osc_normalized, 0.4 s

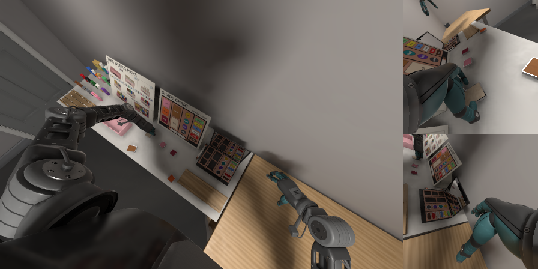R 379 -233 264, 0 1 -100, 70 71 1, 96, tips 15 -12 123, 21 106 124, 4 106 125, -13 107 122. L 287 538 8, 0 -1 -100, -10 99 -1, 29, tips 16 -16 107, 16 -78 108, 7 -43 74, -10 -40 66. Base. Head 35 69. Camera 206 32 897, 30 21 -93, 57 -82 0

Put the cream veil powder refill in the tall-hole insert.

[0.000, 0.000, 0.000, 0.000, 0.000, 0.000, -1.00, 0.000, 0.000, 0.000, 0.000, 0.000, 0.000, 0.000, 0.000, 0.000, 0.000, 0.000, 0.000, -0.002, 0.017, -0.074, 0.000, 0.000, 0.000, 0.45, 0.008, -0.023, -0.007, 0.006, 0.031, 0.000, 0.000, 0.000, 0.000, 0.000, 0.000, 0.000, 0.000, 0.000, 0.000, 0.000, 0.000]
